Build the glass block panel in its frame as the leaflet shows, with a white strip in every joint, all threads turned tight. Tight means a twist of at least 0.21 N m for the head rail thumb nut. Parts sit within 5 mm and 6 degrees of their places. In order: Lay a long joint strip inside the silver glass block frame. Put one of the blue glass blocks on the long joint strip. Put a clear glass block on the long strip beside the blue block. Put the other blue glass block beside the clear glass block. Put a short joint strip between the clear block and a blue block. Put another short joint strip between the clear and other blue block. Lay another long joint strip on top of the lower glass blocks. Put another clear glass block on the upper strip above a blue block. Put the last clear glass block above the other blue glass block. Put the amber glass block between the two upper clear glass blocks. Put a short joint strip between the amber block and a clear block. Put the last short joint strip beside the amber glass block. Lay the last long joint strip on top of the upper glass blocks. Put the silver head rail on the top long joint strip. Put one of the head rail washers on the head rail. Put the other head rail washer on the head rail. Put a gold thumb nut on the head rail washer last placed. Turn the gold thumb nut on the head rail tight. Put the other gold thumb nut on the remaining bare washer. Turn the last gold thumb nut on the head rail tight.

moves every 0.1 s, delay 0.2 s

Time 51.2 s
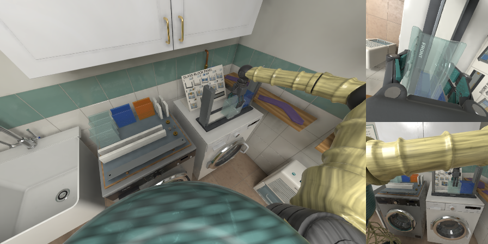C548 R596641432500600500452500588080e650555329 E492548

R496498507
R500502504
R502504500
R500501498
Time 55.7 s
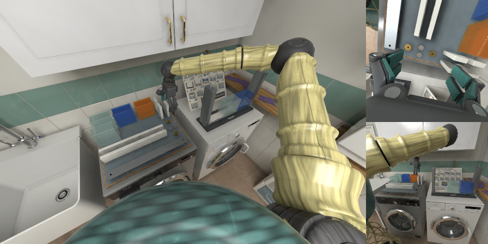C547 R475625403490599502453493588105e590540366 E492548

R447515506499499502500e451516512
R446511508498499502500e448516510
R445508510497499501500e447516507
R444506511497499501500e446515504
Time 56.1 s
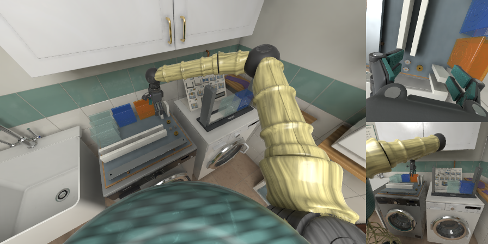C547 R452633405488599500452494588105e568547372 E492548

R445504512498499501500e446517502
R445502511498499501500e445517499
R445501512498499501500e443514495
R445500512e441514492
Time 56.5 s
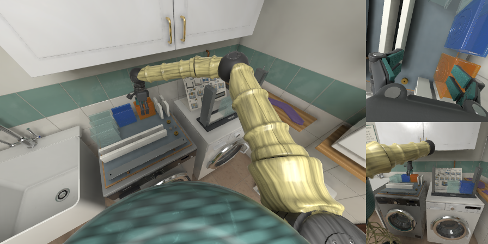C547 R428635409487599494451499587105e544554373 E492548

R446498511500500501500e442513489
R451497509e445511487
R458495509e451510486
R469495507
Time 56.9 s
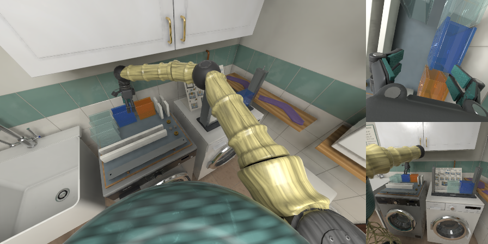C547 R404635414486599491450501587105e518560369 E492548

R479496506
R490497504501500500500
hold
hold
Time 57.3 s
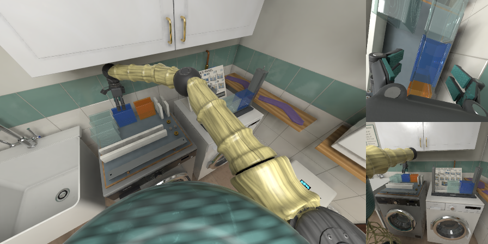C547 R392633416486599492450500587105e505562364 E492548

R501500501
hold
hold
R501500500
